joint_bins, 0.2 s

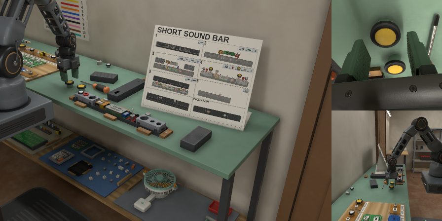R joints -18 33 115 -1 32 -72, 446 128 54, 0 -1 -100, 100 2 0, 53. Torso joints 483. Base. Camera -519 -1153 695, 72 52 -46, 60 -80 4

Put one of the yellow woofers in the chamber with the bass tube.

126 133 127 128 124 130 145 128 128 128 128
